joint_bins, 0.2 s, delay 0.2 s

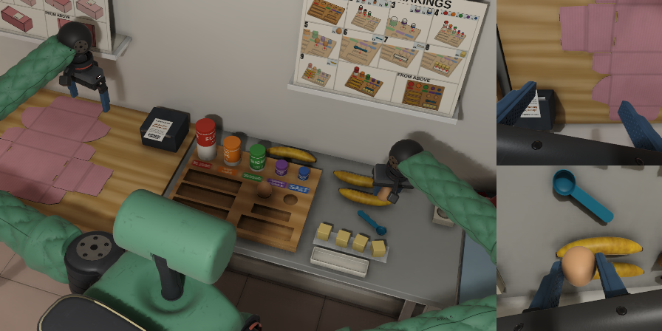R joints 114 52 -112 114 98 -67 31, 747 -204 82, 20 18 -96, -49 87 7, 43. L joints 82 95 -53 118 105 -115 27, 481 617 243, 0 0 -100, 0 100 0, 110. Torso joints 460. Camera -393 -442 1359, 58 35 -73, 52 -85 1

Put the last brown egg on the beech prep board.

128 116 131 137 123 126 150 90 128 128 128 128 128 128 128 255 128
